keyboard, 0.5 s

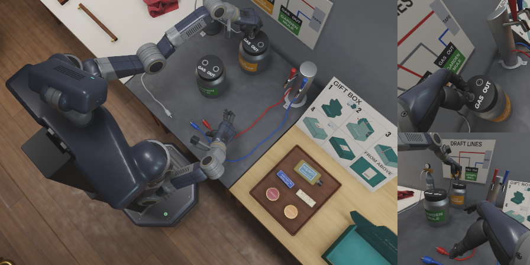R -38 1364 440, -25 79 56, 70 -26 67, 96, tips 15 -12 123, 23 106 124, 6 106 125, -10 40 67, -21 39 60. L 108 1317 813, 14 99 3, -98 14 -16, 4, tips 17 -40 123, 24 -56 125, 6 -62 126, -10 -41 61, -21 -40 55. Base. Camera 1556, -8 96 28, 100 8 0

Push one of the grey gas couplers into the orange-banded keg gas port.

L> r44 s2 i1 e1 z26 thumb 0 5 0 index 0 -6 -1 middle 0 -6 0 ring -1 1 3 little -1 0 1
